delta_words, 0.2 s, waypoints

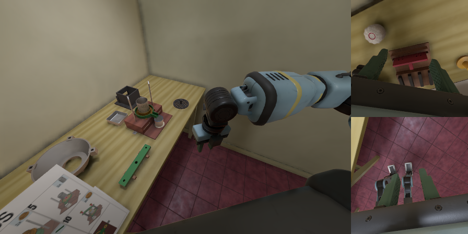R 114 399 237, 0 100 1, 96 0 28, 36. L -760 396 -54, 0 100 0, 88 0 48, 77. Base. Head -12 45. Camera 569, 0 71 71, 100 0 0

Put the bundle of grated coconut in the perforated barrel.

R right 0 L left 10 up 1 near 9 ccw 23 B500500500 E501500
